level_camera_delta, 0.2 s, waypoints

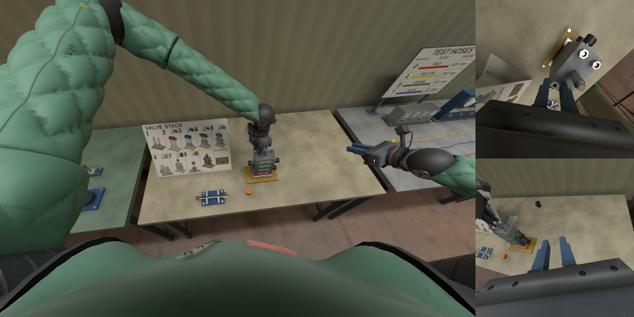R 451 491 388, -38 57 73, 88 0 47, 20. L 91 601 461, 0 100 0, 51 0 -86, 20. Base. Head 1 55. Camera 811, 0 82 57, 100 0 0

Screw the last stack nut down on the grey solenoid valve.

R500501500 L500500500500445500500 B500500500
